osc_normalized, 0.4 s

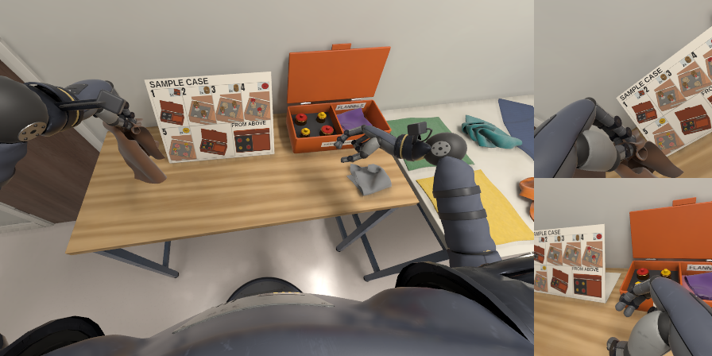R 465 -276 1060, 4 73 -68, 100 -2 4, 36, tips 15 21 124, 24 72 125, 6 72 125, -10 40 66, -21 39 59. L 498 245 1207, 26 0 -97, -97 0 -26, 0, tips 15 -42 124, 25 -52 126, 6 -54 125, -10 -43 56, -22 -42 51. Base. Head -8 58. Camera 118 -9 1526, 52 -7 -85, -14 -99 0

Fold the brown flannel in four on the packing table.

[-0.029, 0.419, 0.039, 0.395, 0.016, 0.023, 0.24, 0.000, 0.000, 0.000, 0.000, 0.000, 0.000, 0.000, 0.000, 0.000, 0.000, 0.000, 0.000, 0.000, 0.000, 0.000, -0.026, -0.290, 0.006, 0.000, 0.000, 0.000, 1.00, 0.000, 0.000, 0.000, 0.000, 0.000, 0.000, 0.000, 0.000, 0.000, 0.000, 0.000, 0.000, 0.000, 0.000, 0.000, 0.000, 0.000, 0.000, 0.000, 0.000]
